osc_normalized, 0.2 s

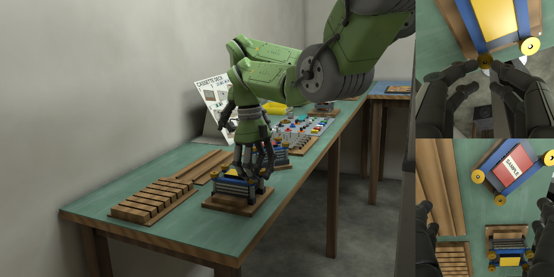R 416 -198 150, 0 0 -100, -100 0 0, 126, tips 18 -80 143, 18 80 143, -18 80 143, -18 -80 143. L 269 50 100, -9 4 -100, -38 -93 0, 16, tips 18 16 147, 18 -16 146, -18 -16 147, -18 16 147. Base. Camera -89 858 464, 50 -82 -28, -86 -50 -7

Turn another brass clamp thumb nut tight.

[0.000, 0.000, 0.000, 0.000, 0.000, 0.000, -1.00, 0.000, 0.000, 0.000, 0.000, 0.000, 0.000, 0.000, 0.000, 0.000, 0.000, 0.000, 0.000, -0.004, -0.024, -0.001, 0.002, 0.002, 0.360, 0.88, 0.000, -0.015, 0.000, 0.000, 0.007, 0.000, 0.000, 0.016, 0.000, 0.000, -0.020, 0.000, 0.000, 0.000, 0.000]
